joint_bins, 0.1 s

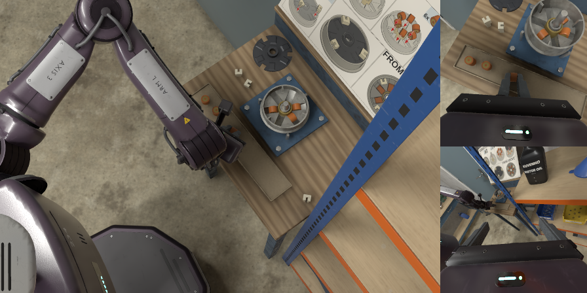R joints 83 128 -69 121 -50 56 -88, 348 -391 316, 52 69 -51, 54 -72 -43, 110. L joints 99 28 -123 112 -72 -33 22, 489 172 26, 47 24 -85, 46 -89 0, 14. Torso joints 727. Base. Camera 332 -192 1291, 9 26 -96, 89 -46 -4

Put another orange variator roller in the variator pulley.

128 128 128 128 128 128 128 255 131 129 130 130 125 131 129 15 128 128 128 128
